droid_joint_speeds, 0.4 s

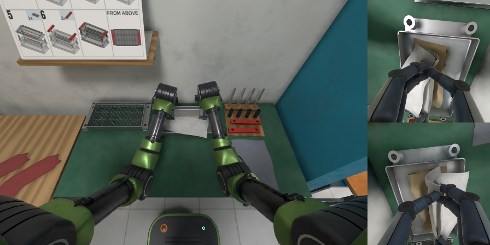R joints -14 25 89 -9 -78 -167, 651 -100 876, -4 0 -100, -100 1 4, 0, tips 0 13 137, 12 22 145, -12 17 144. L joints -17 24 91 -11 -79 -164, 636 67 877, -4 0 -100, 100 0 -4, 0, tips 0 5 142, 12 -7 144, -12 -6 145. Torso joints 578. Base. Head 0 55. Camera 107 0 1573, 57 0 -82, 0 -100 0

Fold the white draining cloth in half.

[0.03, 0.13, -0.32, 0.02, 0.15, 0.00, 1.00, 0.000, 0.000, 0.000, 0.000, 0.000, 0.000, 0.000, 0.000, 0.000, 0.03, 0.13, -0.33, 0.03, 0.14, 0.00, 1.00, 0.000, 0.000, 0.000, 0.000, 0.000, 0.000, 0.000, 0.000, 0.000, 0.000, 0.000, 0.000, 0.000, 0.00, 0.00]
